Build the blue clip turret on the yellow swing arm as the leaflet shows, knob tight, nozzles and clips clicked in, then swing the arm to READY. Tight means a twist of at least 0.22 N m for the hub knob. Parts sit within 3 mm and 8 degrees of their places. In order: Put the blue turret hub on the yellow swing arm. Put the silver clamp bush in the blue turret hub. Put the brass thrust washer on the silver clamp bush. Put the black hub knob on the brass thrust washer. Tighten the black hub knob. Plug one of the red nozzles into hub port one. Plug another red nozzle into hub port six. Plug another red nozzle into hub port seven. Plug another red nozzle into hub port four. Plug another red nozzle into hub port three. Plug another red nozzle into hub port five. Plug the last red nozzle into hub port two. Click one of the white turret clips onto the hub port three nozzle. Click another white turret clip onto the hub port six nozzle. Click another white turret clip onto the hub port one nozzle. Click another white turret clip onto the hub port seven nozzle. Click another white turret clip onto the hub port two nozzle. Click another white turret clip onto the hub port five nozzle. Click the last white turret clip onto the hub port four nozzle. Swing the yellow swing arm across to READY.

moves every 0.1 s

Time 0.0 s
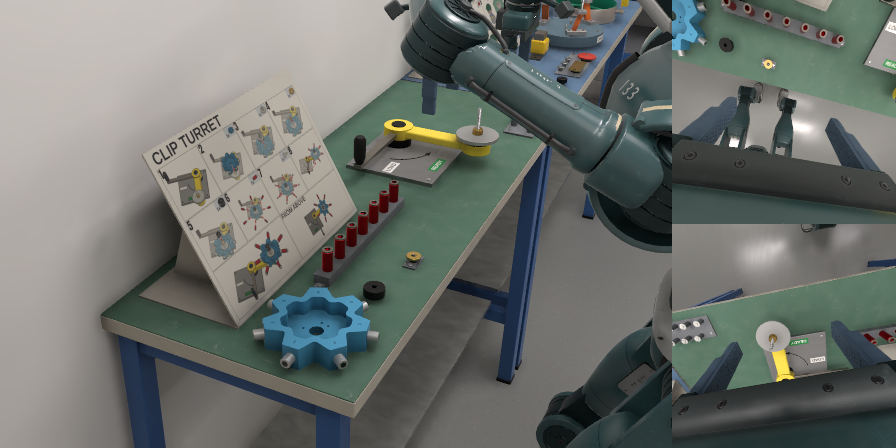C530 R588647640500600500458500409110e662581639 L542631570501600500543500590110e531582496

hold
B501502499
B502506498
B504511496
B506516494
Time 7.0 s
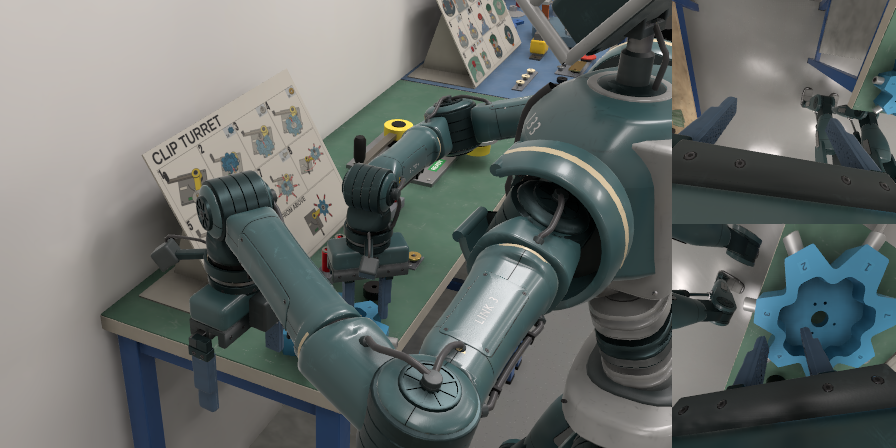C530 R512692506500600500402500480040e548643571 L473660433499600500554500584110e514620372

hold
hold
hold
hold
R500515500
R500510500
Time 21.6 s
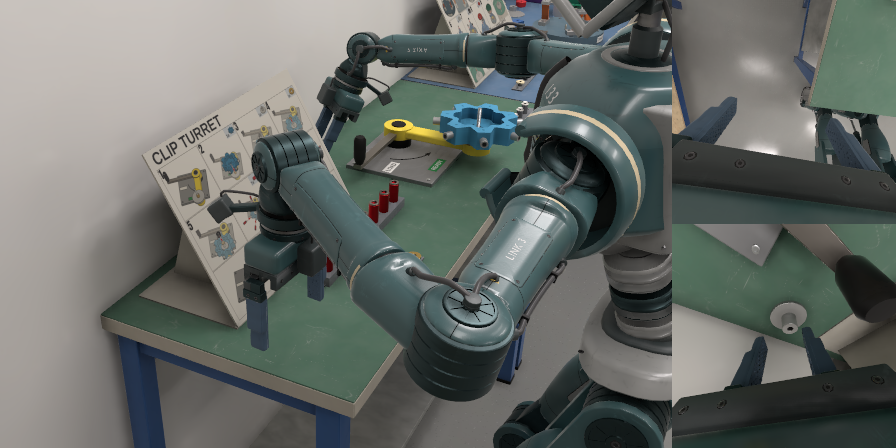C530 R491687644459590487533501406044e586630628 L485660459500600500554500584110e526620398

R494515494498505499500
R498507498
hold
hold
hold
R497505497
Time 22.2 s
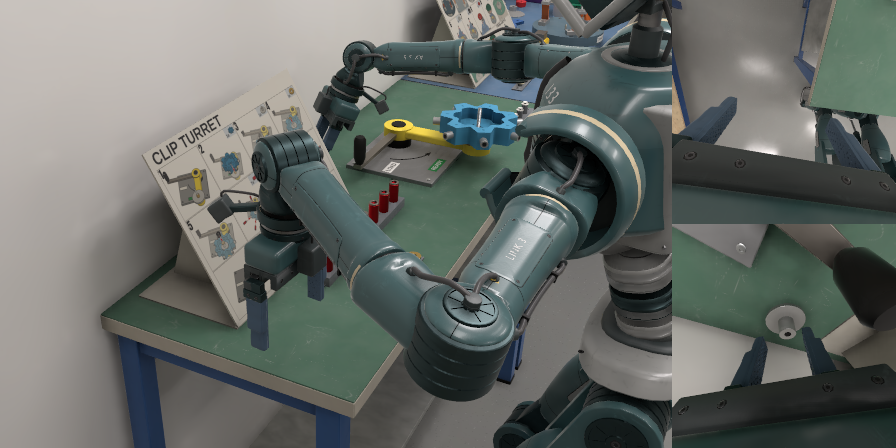C530 R490690643460591487531500405044e584632627 L485660459500600500554500584110e526620398

R493510494
R491515494
R492516497
R495513498
R496509499
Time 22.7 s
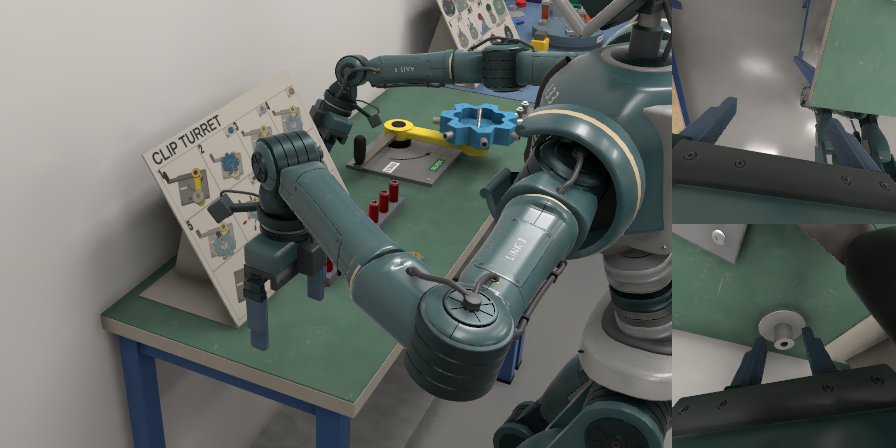C530 R487697640460591487531500405044e579635622 L485660459500600500554500584110e526620398

hold
hold
hold
R500500500500500500460
R500500500500500500460
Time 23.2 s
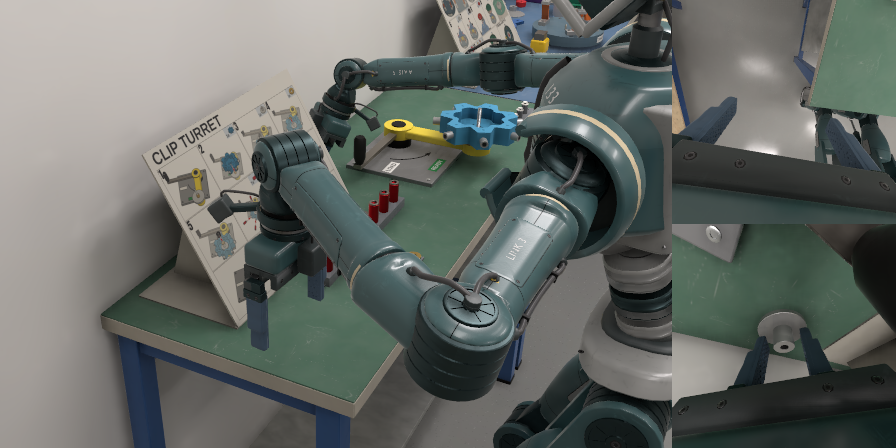C530 R486698640460591487531500405035e578636621 L485660459500600500554500584110e526620398

R500500500500500500461
hold
hold
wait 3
R500496500
R501490501
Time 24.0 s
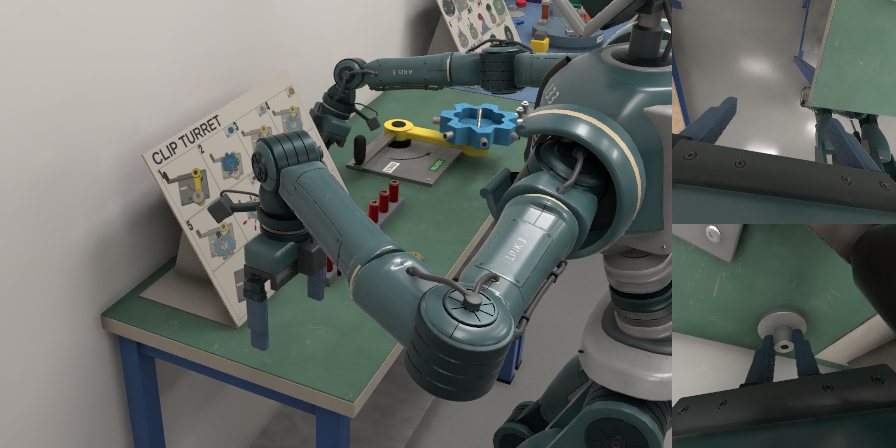C530 R486698640460591487531500405023e578635622 L485660459500600500554500584110e526620398

R504479506
R510470511
R522465519
R534464526
R543467527
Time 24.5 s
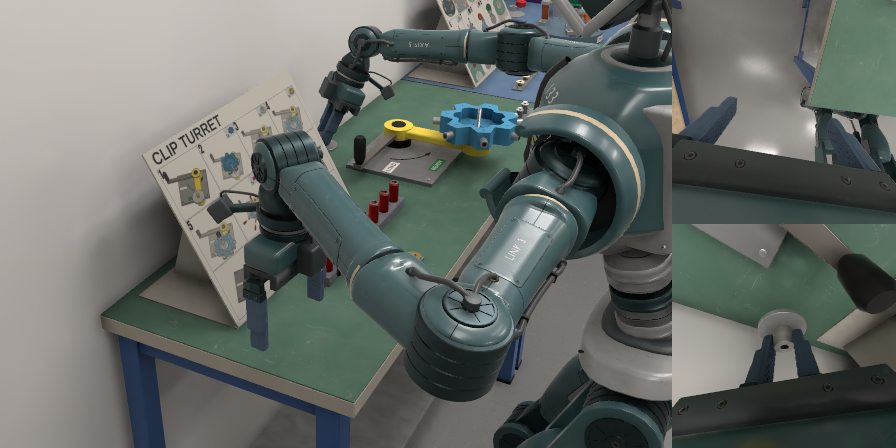C530 R495682649460591488530501405023e588628630 L485660459500600500554500584110e526620398

R548471524
R552474520
R555476515
R558478511
R558480508499499500500e555490505
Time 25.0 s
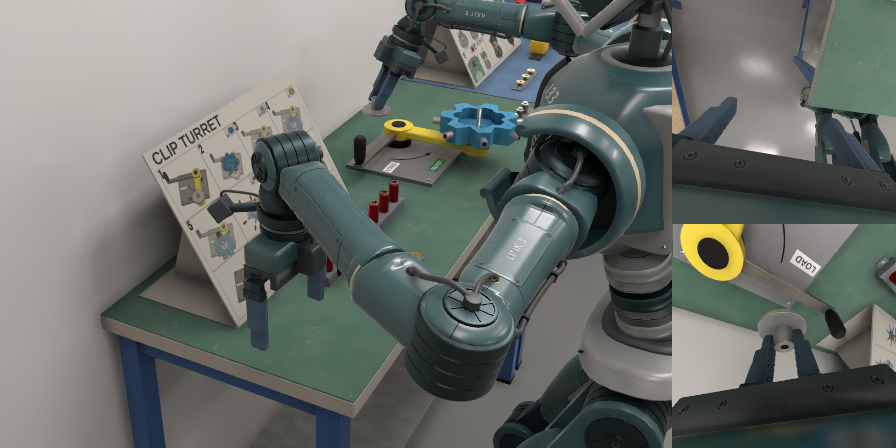C530 R524668659460591488530501405023e617623639 L485660459500600500554500584110e526620398

R559482504e555488501
R560483501
R562486498
R561488496499500500500
R559495493
